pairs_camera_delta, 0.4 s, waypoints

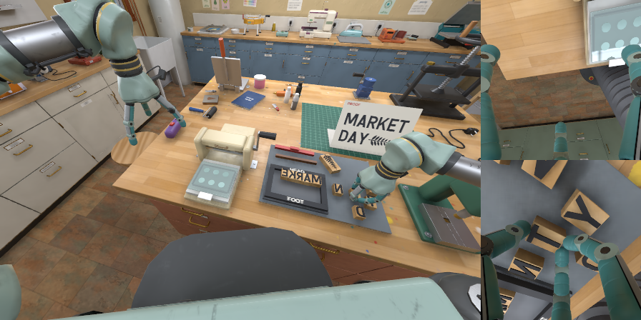R 423 134 577, 0 66 75, -26 72 -64, 30, tips 0 -48 147, 9 7 147, -8 6 147. L -261 -109 491, 0 66 75, 100 -7 6, 142, tips 0 82 147, 71 -41 147, -71 -41 147. Base. Camera 561, 0 -66 -75

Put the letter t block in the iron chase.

R: position x=-1 y=-13 z=-14 grip=-15 thumb thumb_x=+0 thumb_y=+7 thumb_z=+0 index index_x=-1 index_y=-4 index_z=-1 middle middle_x=+1 middle_y=-5 middle_z=-1 | L: position x=+0 y=+0 z=+0 rotation rx=+0.0 ry=+0.0 rz=+0.0 | base forward=+0 left=+0 turn_left=+0.0
